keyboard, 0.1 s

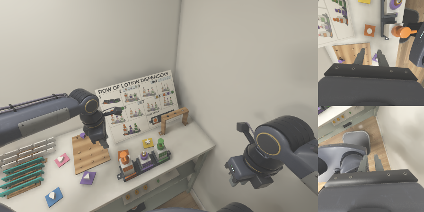R 231 457 159, 0 100 0, 99 0 17, 20. L -222 528 340, 4 100 1, 29 0 -96, 37. Base. Camera 697, 0 69 72, 100 0 0

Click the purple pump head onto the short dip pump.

L> a11 f6 w7 q7
